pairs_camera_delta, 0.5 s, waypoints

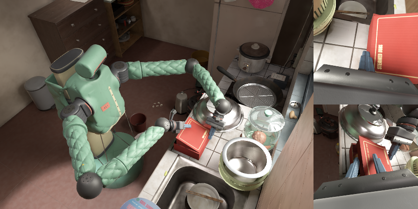R 185 136 1521, 74 9 67, 68 -11 -73, 40. L 331 202 1505, -31 93 20, -83 -36 43, 0. Base. Camera 1537, -7 -69 -72

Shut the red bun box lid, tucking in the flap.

R: position x=-17 y=-1 z=+15 rotation rx=+5.2 ry=-6.9 rz=+6.1 grip=-1 | L: position x=+0 y=+0 z=+0 rotation rx=+0.5 ry=+0.0 rz=-0.1
